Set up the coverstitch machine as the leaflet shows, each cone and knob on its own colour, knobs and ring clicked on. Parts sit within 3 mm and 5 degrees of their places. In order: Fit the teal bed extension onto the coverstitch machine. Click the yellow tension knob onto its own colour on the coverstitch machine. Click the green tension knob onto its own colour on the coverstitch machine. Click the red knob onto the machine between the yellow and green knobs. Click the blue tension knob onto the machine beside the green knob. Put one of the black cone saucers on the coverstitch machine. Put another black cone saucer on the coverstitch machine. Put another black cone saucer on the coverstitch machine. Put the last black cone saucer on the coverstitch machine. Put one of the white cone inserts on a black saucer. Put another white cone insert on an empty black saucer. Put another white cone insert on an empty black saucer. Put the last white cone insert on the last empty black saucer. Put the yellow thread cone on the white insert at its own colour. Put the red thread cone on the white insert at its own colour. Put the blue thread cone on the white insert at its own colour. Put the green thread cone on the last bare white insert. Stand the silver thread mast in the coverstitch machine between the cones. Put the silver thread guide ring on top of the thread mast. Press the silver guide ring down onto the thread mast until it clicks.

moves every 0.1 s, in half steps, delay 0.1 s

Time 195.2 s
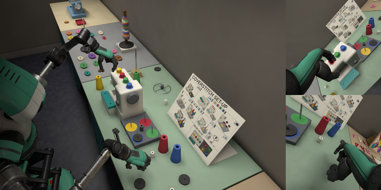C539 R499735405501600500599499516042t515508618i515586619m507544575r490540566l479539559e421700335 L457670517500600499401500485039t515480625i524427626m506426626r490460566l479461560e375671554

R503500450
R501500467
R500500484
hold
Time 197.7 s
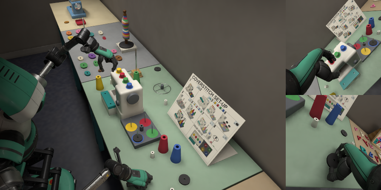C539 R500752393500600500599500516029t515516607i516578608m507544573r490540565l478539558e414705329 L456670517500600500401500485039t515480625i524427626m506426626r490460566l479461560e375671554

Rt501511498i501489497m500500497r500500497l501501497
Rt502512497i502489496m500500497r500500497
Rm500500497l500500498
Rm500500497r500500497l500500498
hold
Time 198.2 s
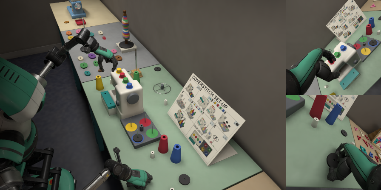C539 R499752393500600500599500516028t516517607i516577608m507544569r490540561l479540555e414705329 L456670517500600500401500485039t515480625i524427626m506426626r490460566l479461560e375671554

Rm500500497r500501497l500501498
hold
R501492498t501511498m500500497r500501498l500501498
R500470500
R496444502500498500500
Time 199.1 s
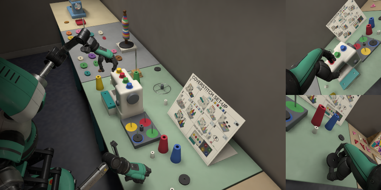C539 R497739395500600500597500523029t516517607i516577607m507545563r490542556l478542551e414701328 L457670517500600500401500485039t515480625i524427626m506426626r490460566l479461560e375671554

R450442531500460500500
R449450533500460500500
R449456533499460502500
R452458533499460502500
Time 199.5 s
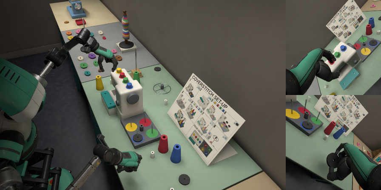C539 R489728400501600500590499545029t516517607i516577607m507545563r490542556l478542551e412698326 L457670517500600500401500485039t515480625i524427626m506426626r490460566l479461560e375671554

R452460533502460501500
R450462531502460501500
R450464531500460500500
R453464531500462500500e506486505
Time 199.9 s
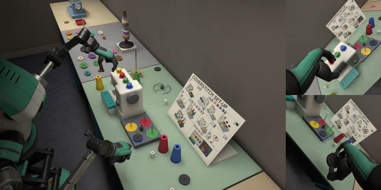C539 R478718407500600500571500570029t516517607i516577607m507545563r490542556l478542551e412696326 L457670517500600500401500485039t515480625i524427626m506426626r490460566l479461560e375671554

R457468529499466502500
R462472523499472502500
R468478520502476501500
R477484515502482501500
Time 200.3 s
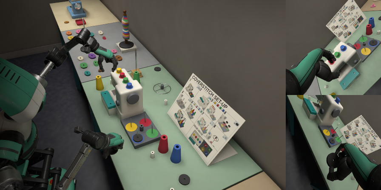C539 R469712413500600499552500585029t516517607i516577607m507545563r490542556l478542551e414694327 L457670517500600500401500485039t515480625i524427626m506426626r490460566l479461560e375671554

hold
hold
hold
R498500499
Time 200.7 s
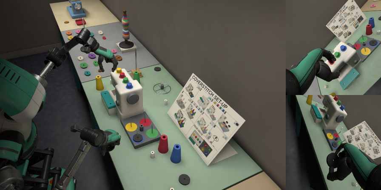C539 R466710415500600500545500589029t516517607i516577607m507545563r490542556l478542551e415694328 L457670517500600500401500485039t515480625i524427626m506426626r490460566l479461560e375671554

hold
B502501500
B506504500
B511507500
B515510500
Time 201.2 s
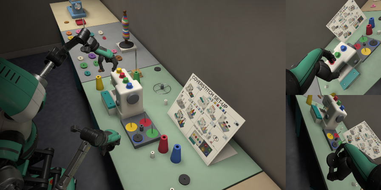C539 R466710415500600500545500589029t516517607i516577607m507545563r490542556l478542551e415694328 L457670518500600500401500485039t515480625i524427626m506426626r490460566l479461560e376671555

L502502504500500500500 B520512500
B524515500
B527517500
B530520499
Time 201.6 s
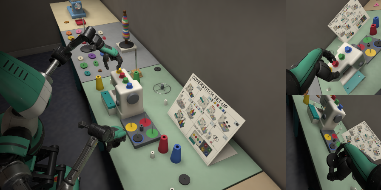C539 R473710421500600500545500589029t516517607i516577607m507545563r490542556l478542551e422694334 L464670524500600500401500485039t515480625i524427626m506426626r490460566l479461560e382671561

B533521499
B536523500
B538524500
B539525500
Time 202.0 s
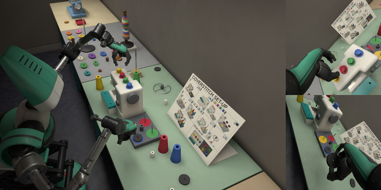C539 R485710432500600500546500589029t516517607i516577607m507545563r490542556l478542551e433694344 L476670534500600500401500485039t515480625i524427626m506426626r490460566l479461560e394671571

B540525500
B540526500
B540526499
B539525499
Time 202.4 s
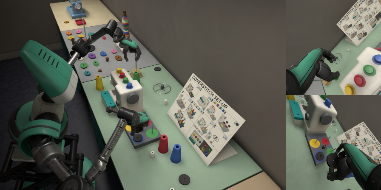C539 R497710443500600500546500589029t516517607i516577607m507545563r490542556l478542551e448694357 L488670545500600500401500485039t515480625i524427626m506426626r490460566l479461560e408671584

B539524500
B537524500
B535522500
B531520500
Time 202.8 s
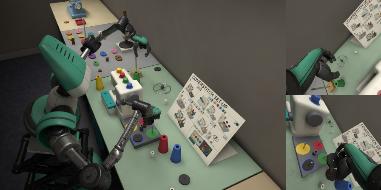C539 R513710456500600500546500589029t516517607i516577607m507545563r490542556l478542551e462694369 L504670559500600500401500485039t515480625i524427626m506426626r490460566l479461560e423671596

B528518500
B525516500
B522514500
B518511500
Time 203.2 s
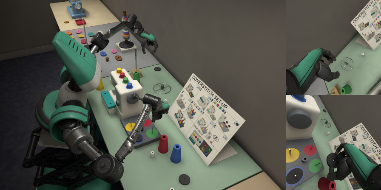C539 R524710466500600500546500589029t516517607i516577607m507545563r490542556l478542551e472694379 L515670568500600500401500485039t515480625i524427626m506426626r490460566l479461560e433671605

B513508500
B508505500
hold
hold
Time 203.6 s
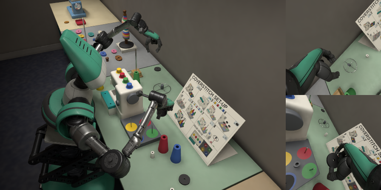C539 R529710470500600500546500589029t516517607i516577607m507545563r490542556l478542551e477694383 L520671573500600500401500485039t515480625i524427626m506426626r490460566l479461560e438671610

L498498499
hold
hold
hold
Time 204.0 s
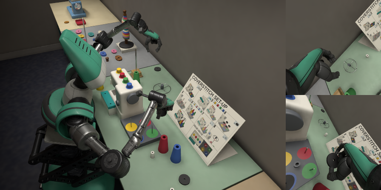C539 R529710470500600500546500589029t516517607i516577607m507545563r490542556l478542551e477694383 L520670572500600500401500485039t515480625i524427626m506426626r490460566l479461560e439671610

hold
hold
R491504505500494500500
R483510511500486500500
R476516519500478500500t502512497i501489498r500501499
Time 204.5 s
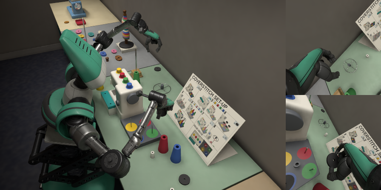C539 R529710470500600500545500589029t516517607i516577607m507545563r490542556l478542551e477694383 L520670573500600500401500485039t515480625i524427626m506426626r490460566l479461560e439671610

R471516522500474500500
R465520526500470500500
R461522527500468500500
R459526531500466500500
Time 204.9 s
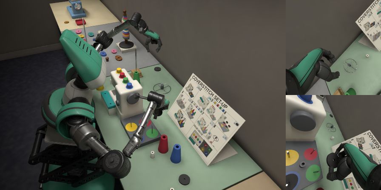C539 R523714475500600500528500596029t517517607i516577608m507545563r490543556l478542551e478696384 L520670573500600500401500485039t515480625i524427626m506426626r490460566l479461560e439671610

R457526532500464500500
R459524531500466500500
R461522527500468500500
R467520524500472500500
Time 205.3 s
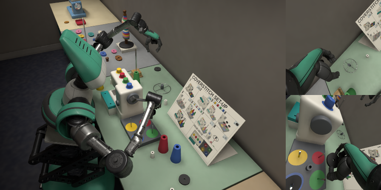C539 R515719481500600500504500600029t517517607i516577608m507545563r490543556l478542551e481699387 L520670573500600500401500485039t515480625i524427626m506426626r490460566l479461560e439671610

R472516518500476500500
R477512515499482502500
R483508511500486500500e506498508
R491506508
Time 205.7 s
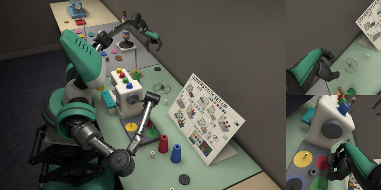C539 R509722485500600500488500599029t517517607i516577608m507545563r490543556l478542551e483701389 L520670573500600500401500485039t515480625i524427626m506426626r490460566l479461560e439671610

Rt500511496
hold
hold
hold
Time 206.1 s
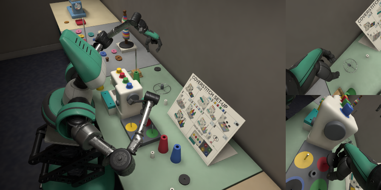C539 R507724486500600500484500599028t517518607i516578608m507545563r490543556l478542551e483701390 L520670573500600500401500485039t515480625i524427626m506426626r490460566l479461560e439671610

R502502501
R503506500
R503510500
R501510498
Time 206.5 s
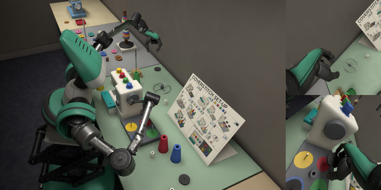C539 R508724486500600500484500599028t517518607i516578608m507545563r490543556l478542551e483701390 L520670573500600500401500485039t515480625i524427626m506426626r490460566l479461560e439671610

R500512500
R499512502
R499512502
R500512500
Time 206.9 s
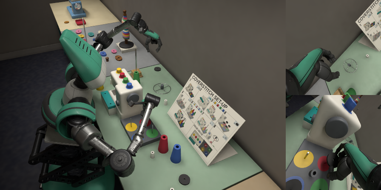C539 R508727486500600500484500599028t517518607i516578608m507545563r490543556l478542551e483702389 L520670573500600500401500485039t515480625i524427626m506426626r490460566l479461560e439671610

hold
Rt499510497
hold
hold
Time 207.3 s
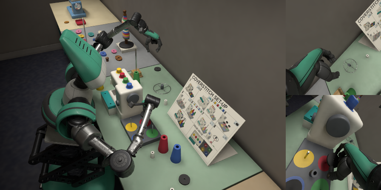C539 R508728486500600500484500599028t517518607i516578608m507545563r490543556l478542551e483703389 L520670573500600500401500485039t515480625i524427626m506426626r490460566l479461560e439671610

R500514500
R500530500
R500546500
R500550500
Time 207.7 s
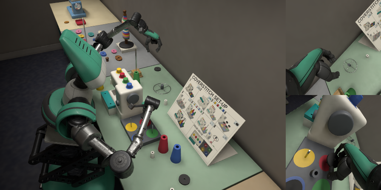C539 R508731486500600500484500599028t516518607i516578608m507545563r490543556l478542550e482704389 L520670573500600500401500485039t515480625i524427626m506426626r490460566l479461560e439671610

R500550500
R500542500t499510496i502487496
R500532500
R500520500
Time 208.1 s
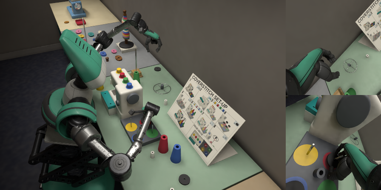C539 R508742486500600500484500599028t516518607i516578608m507545563r490543556l478542551e481707388 L520670573500600500401500485039t515480625i524427626m506426626r490460566l479461560e439671610

R500510500
R500504500
hold
hold
hold
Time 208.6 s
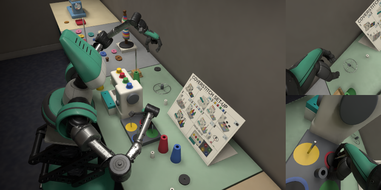C539 R508744486500600500484500599028t516518607i516578608m507545563r490543556l478542550e480708388 L520670573500600500401500485039t515480625i524427626m506426626r490460566l479461560e439671610

R500496500t500505499i501494499
R500494500t501500500i500499500
R500492500t500499500i500501502
R500492500t499499500i499501503
R500490500t499498501i499502504
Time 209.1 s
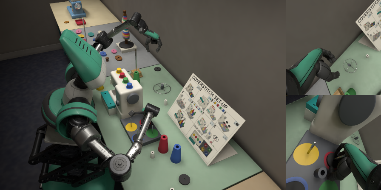C539 R508743486500600500484500599030t517517607i516579609m507545563r490543556l478542550e481708388 L520670573500600500401500485039t515480625i524427626m506426626r490460566l479461560e439671610

R500488500t499497503i500502505e503490500
R500488500t499492510i500507510m500499504r500500503l500498503
R498490499t499492510i500505507m500498507r500499503
Rm500498508r500498507l501498506
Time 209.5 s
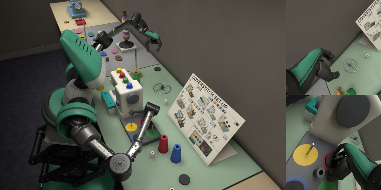C539 R508741486500600500484500599036t515513611i515583616m507545564r490543556l478542551e481707388 L520671573500600500401500485039t515480625i524427626m506426626r490460566l479461560e439671610

Rm500500506r500499504l500500504
Rm500501504l501500502
Rm500501503r500500502l500500502
hold
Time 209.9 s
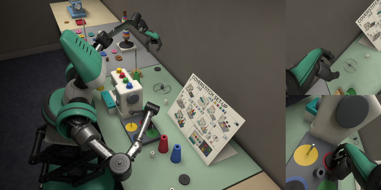C539 R508740486500600500484500599043t515507619i515586620m507543573r490541562l478540556e481706388 L520670573500600500401500485039t515480625i524427626m506426626r490460566l479461560e439671610

R500488500r500500502
R500468500r500500502l500500502
R501446496500504500500r500500502
R506432487500510500500l501500501
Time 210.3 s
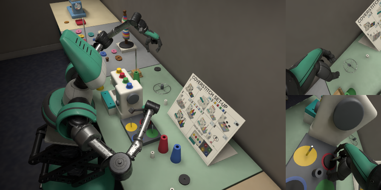C539 R508736486500600500484500599043t515507619i515586620m507544574r490541564l478540559e481706388 L520670573500600500401500485039t515480625i524427626m506426626r490460566l479461560e439671610

R513430475500520500500r500499501l501499501
R521436460500530500500
R524448450499536502500
R526460444500538500500e465474468
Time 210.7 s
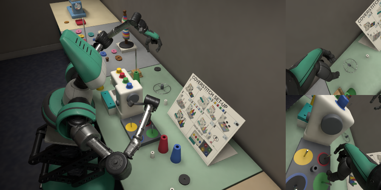C539 R511723480500600500500500600043t515507619i515586620m507544574r490540566l479539560e480701385 L520670573500600500401500485039t515480625i524427626m506426626r490460566l479461560e439671610

R530468442500540500500e460478464
R530474439500540500500e457484464
R532480438500538500500e459490468
R533482436500538500500e459490471
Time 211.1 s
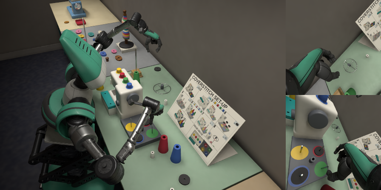C539 R517717468500600500528500596043t515507619i515586620m507544574r490540566l479539560e472697378 L520671573500600500401500485039t515480625i524427626m506426626r490460566l479461560e439671610

R533486436500538500500
R532488438500538500500
R532490438500538500500
R532492438500540500500
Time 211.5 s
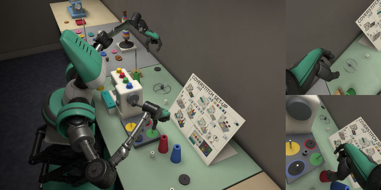C539 R524714455500600501552499585043t515507619i515586620m507544574r490540566l479539560e464695373 L520670573500600500401500485039t515480625i524427626m506426626r490460566l479461560e439671610

R532494438498540499500
R530494439498538499500
R530496439500538500500
R530500439500538500500
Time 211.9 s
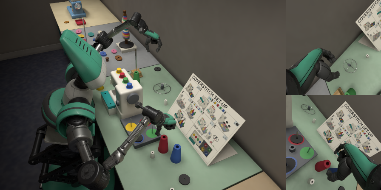C539 R531713443500600500573500568043t515507619i515586620m507544574r490540566l479539560e458694370 L520670573500600500401500485039t515480625i524427626m506426626r490460566l479461560e439671610

R532502438500538500500
R530504439499538502500
R532508438500538500500
R532512440498538499500
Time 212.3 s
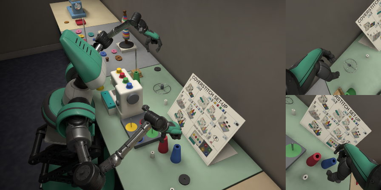C539 R537714430499600500589500546043t515507619i515586620m507544574r490540566l479539560e454694369 L520670573500600500401500485039t515480625i524427626m506426626r490460566l479461560e439671610

R532518440498540499500
R529524441500540500500
R529532441500538500500
R529540441498538499500
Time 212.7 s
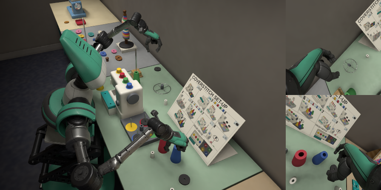C539 R543718419500600500597500523043t515507619i515586620m507544574r490540566l479539560e452694368 L520670573500600500401500485039t515480625i524427626m506426626r490460566l479461560e439671610

R528546442498538499500
R525550445500536500500
R524548450500532500500
R520544457498528499500
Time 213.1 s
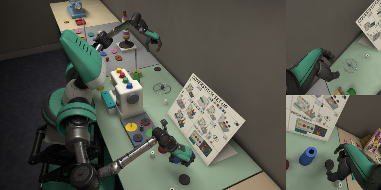C539 R549728406500600501600500494043t515507619i515586620m507544574r490540566l479539560e451695367 L520670573500600500401500485039t515480625i524427626m506426626r490460566l479461560e439671610

R516536466498524499500
R512528473500518500500
R510518482500512500500
R505508491
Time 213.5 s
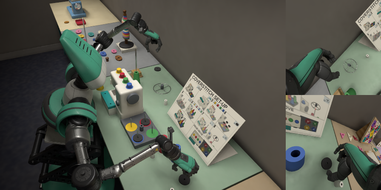C539 R552734400500600500598500480043t515507619i515586620m507544574r490540566l479539560e452696368 L520670573500600500401500485039t515480625i524427626m506426626r490460566l479461560e439671610

R500502500
hold
hold
R498520499
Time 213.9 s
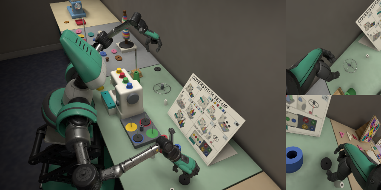C539 R553736399500600500597500477043t515507619i515586620m507544574r490540566l479539560e452697368 L520670573500600500401500485039t515480625i524427626m506426626r490460566l479461560e439671610

R500542497
R500556497
R500552497
R498542499
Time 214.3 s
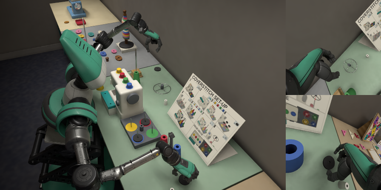C539 R553744399500600500597500477043t515507619i515586620m507544574r490540566l479539560e451697367 L520670573500600500401500485039t515480625i524427626m506426626r490460566l479461560e439671610

R498530499
R499514502
R500506500
R500506500t501500500
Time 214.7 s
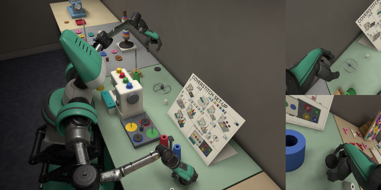C539 R552749399500600500597500477043t514507618i515586620m507544574r490540566l479539560e451698367 L520670573500600500401500485039t515480625i524427626m506426626r490460566l479461560e439671610

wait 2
R500508500t501505493i500495492
R500512500
R501514498t501505492i500496492
R501510498t501505494i501496494
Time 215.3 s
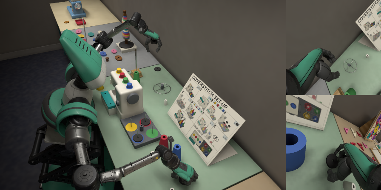C539 R552750399499600500597500477036t515511613i515582614m507544574r490540566l479539560e451698367 L520670573500600500401500485039t515480625i524427626m506426626r490460566l479461560e439671610

R500510500t501505496i501495496
R499508502t501504497i501495497
Rt500501500i500499500
Rt500505500i500495500m500500498r500500498l500501498
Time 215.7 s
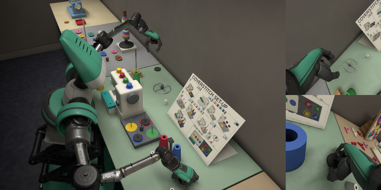C539 R552752399500600500597500477030t516516607i516578608m507544574r490540566l479539560e451699367 L520670573500600500401500485039t515480625i524427626m506426626r490460566l479461560e439671610

Rt501509499i501490498m500500497r500500497l501500497
Rt501511498i502489497m500500497
Rm500500497r500500497l501500497
Rt502513497i502488496m500500497r500500497
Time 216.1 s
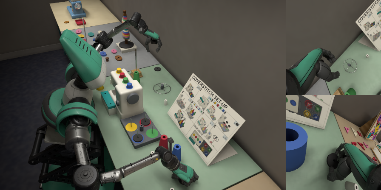C539 R552752399500600500597500477029t515517607i516577608m507544572r490540564l479539558e451699367 L520670573500600500401500485039t515480625i524427626m506426626r490460566l479461560e439671610

Rm500500497l501500497
Rm500500497r500500497l500500498
hold
Rm500500497r500501497l500501498
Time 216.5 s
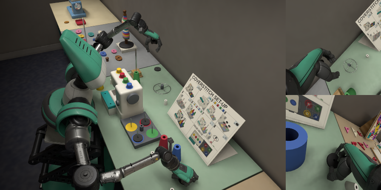C539 R552752399500600500597500477028t516517607i516577608m507544568r490540560l479539554e451699367 L520670573500600500401500485039t515480625i524427626m506426626r490460566l479461560e439671610

hold
R500490500m500500497l500501498
R500470500
R499446504501496498500m500501498r499501499l500501499
R494428510500490500500
